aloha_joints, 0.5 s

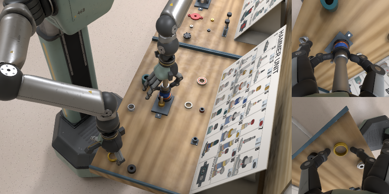R joints 100 46 -124 104 -63 1 -25, 499 -284 820, -1 0 -100, -99 17 1, 52, tips 0 -36 145, 23 103 129, 0 34 147, -23 103 129. L joints 107 16 -118 108 -62 8 60, 465 47 885, 0 -2 -100, 50 86 -2, 39, tips 0 31 130, 23 -78 145, 0 -26 131, -23 -80 145. Torso joints 718. Camera 1014 -662 1945, -42 46 -78, 74 67 0
[1.868, 0.276, -2.065, 1.888, -1.077, 0.148, 1.053, 0.31, 0.000, 0.031, 0.130, 0.023, -0.078, 0.145, 0.000, -0.026, 0.131, -0.023, -0.080, 0.145, 1.748, 0.811, -2.161, 1.809, -1.095, 0.019, -0.439, 0.41, 0.000, -0.036, 0.145, 0.023, 0.103, 0.129, 0.000, 0.034, 0.147, -0.023, 0.103, 0.129, 0.718]

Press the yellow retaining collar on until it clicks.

[1.897, 0.290, -2.043, 1.908, -1.097, 0.174, 1.060, 0.35, 0.000, 0.034, 0.134, 0.023, -0.082, 0.143, 0.000, -0.030, 0.131, -0.023, -0.084, 0.143, 1.744, 0.810, -2.162, 1.808, -1.093, 0.016, -0.439, 0.18, 0.000, -0.024, 0.145, 0.023, 0.102, 0.130, 0.000, 0.021, 0.145, -0.023, 0.103, 0.130, 0.718]
